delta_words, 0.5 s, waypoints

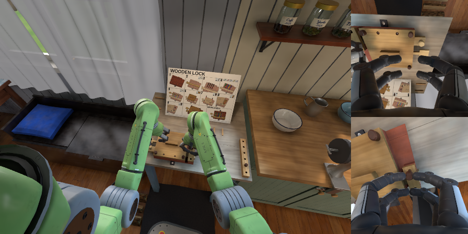R 82 766 390, -4 100 1, 90 4 -42, 12, tips 19 -14 131, 18 13 130, -18 7 129, -18 -8 129. L -95 688 423, 4 98 17, -99 1 17, 30, tips 18 23 130, 18 -23 130, -18 -23 131, -18 23 131. Base. Camera 1648, 0 78 63, 100 0 0

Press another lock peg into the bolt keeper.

R right 2 down 10 tipaway 0 close 12t500519487i501473480m500477483r500522483 L right 0 tipaway 0 open 1t500500500i500500500m500500500r500500500 B501500500
